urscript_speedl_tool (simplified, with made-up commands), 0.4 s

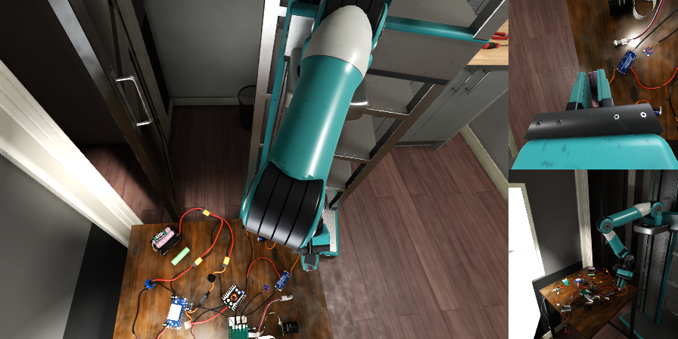R 198 692 147, 14 79 -60, -99 13 -6, 15. Camera 1462, 6 85 53, 100 -7 0

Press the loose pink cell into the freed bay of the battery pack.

speedl(in_tool([0.040, 0.151, 0.020, -0.17, 0.01, 0.27]), a=5)
rq_move(233)
